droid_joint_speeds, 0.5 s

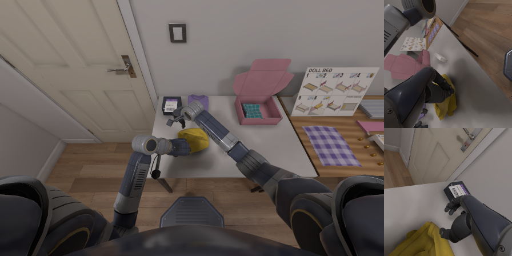R joints -1 38 -45 72 19 -63 12, 547 67 875, 1 0 -100, 83 55 1, 42, tips 14 18 124, 24 75 125, 6 75 125, -9 41 66, -21 39 59. L joints -23 -4 10 114 31 -83 -74, 362 49 877, 28 2 -96, -7 100 0, 0, tips 11 -47 123, 22 -45 124, 4 -56 126, -13 -47 122, -28 -48 110. Torso joints 637. Base. Head 0 56. Camera 104 0 1486, 56 0 -83, 0 -100 0

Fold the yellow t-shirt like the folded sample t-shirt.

[-0.04, -0.02, 0.01, 0.00, -0.10, -0.02, 0.16, 0.56, 0.000, 0.000, 0.000, 0.000, 0.000, 0.000, 0.000, 0.000, 0.000, 0.000, 0.000, 0.000, 0.000, 0.000, 0.000, -0.01, -0.06, -0.02, 0.05, -0.02, 0.06, 0.01, 1.00, 0.000, 0.000, 0.000, 0.000, 0.000, 0.000, 0.000, 0.000, 0.000, 0.000, 0.000, 0.000, 0.000, 0.000, 0.000, 0.000, 0.000, 0.000, 0.000, 0.00, 0.00]
